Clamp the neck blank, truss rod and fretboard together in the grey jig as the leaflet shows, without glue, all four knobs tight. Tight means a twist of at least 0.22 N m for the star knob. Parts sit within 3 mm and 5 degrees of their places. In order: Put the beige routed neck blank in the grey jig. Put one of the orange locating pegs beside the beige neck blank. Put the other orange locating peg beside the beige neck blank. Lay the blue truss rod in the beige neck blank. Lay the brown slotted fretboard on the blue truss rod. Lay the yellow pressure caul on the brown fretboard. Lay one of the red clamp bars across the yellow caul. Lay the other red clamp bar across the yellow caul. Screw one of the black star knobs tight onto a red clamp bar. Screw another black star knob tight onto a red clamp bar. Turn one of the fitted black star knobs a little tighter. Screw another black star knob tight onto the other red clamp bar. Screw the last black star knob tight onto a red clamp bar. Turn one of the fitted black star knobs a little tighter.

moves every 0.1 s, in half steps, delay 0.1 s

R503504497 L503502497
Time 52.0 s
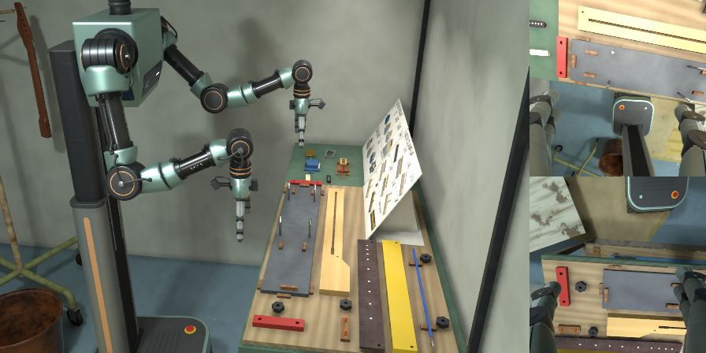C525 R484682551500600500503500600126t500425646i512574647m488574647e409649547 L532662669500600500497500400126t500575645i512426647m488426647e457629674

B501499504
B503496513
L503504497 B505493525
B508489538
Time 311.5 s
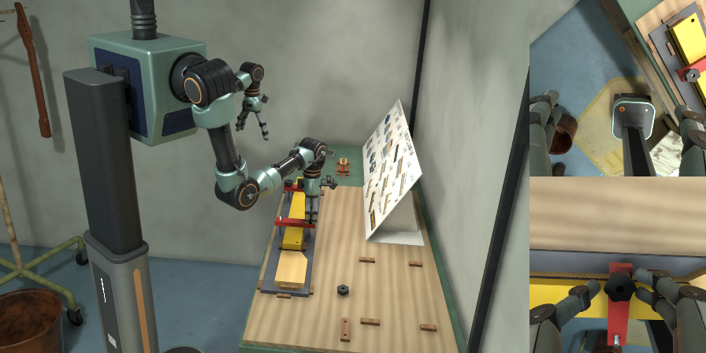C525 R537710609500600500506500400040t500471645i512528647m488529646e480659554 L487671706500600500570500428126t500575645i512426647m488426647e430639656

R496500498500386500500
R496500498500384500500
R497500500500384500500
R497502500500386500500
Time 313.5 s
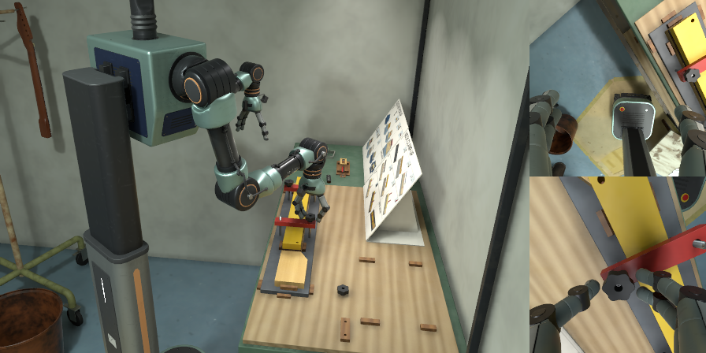C525 R538710609500600500410500543041t500471645i512528647m488529646e480659554 L487671706500600500570500428126t500575645i512426647m488426647e430639656

R498500501500386500500
R496502501500384500500
R497502503500400500500
R496502501499444498500
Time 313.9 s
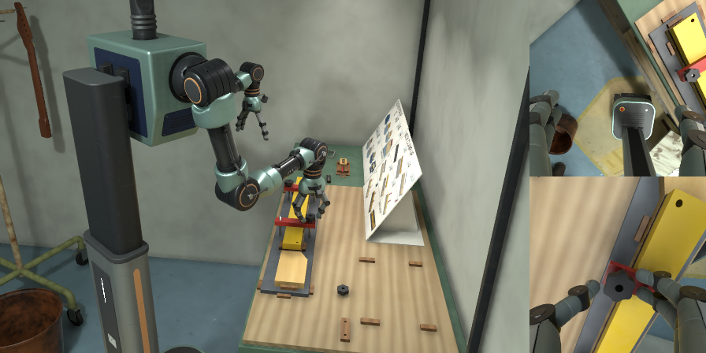C525 R538710609500600500410500457041t500471645i512528647m488529646e480659554 L487671706500600500570500428126t500575645i512426647m488426647e430639656

R498500501
R497500500500498500500
hold
hold
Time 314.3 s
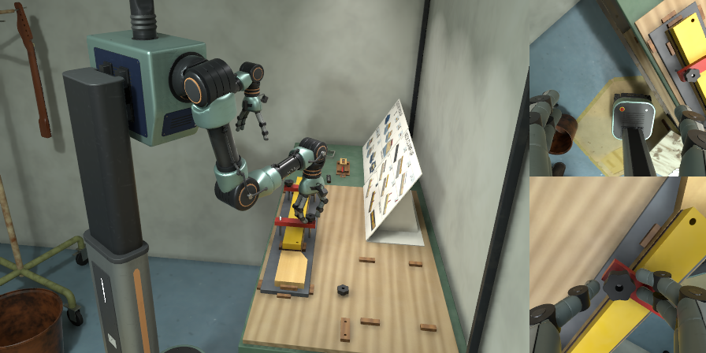C525 R537710609500600500414500450041t500471645i512528647m488529646e480659554 L487671706500600500570500428126t500575645i512426647m488426647e430639656

hold
Rt500502500i500498500m500498500
Rt500504500i500495500m500495500
hold
Rt500504500i500495500m500495500
Rt500504500i500495500m500495500
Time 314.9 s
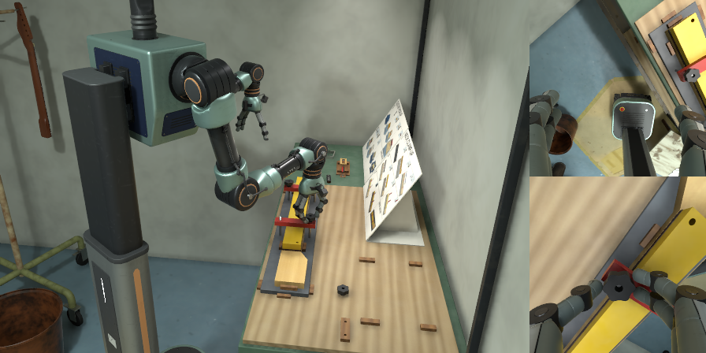C525 R537710609500600500413500450033t500474645i512524647m488525646e480659554 L487671706500600500570500428126t500575645i512426647m488426647e430639656

Rt500504500i500495500m500495500
Rt500499500i500500499m500495500
Rt500505498i500495498m500496498
Rt500514495i500489496m500491496
Rt500518494i500486496m500488496
R498500501500504500500t500514495i500488497m500490497
R499500498500538500500
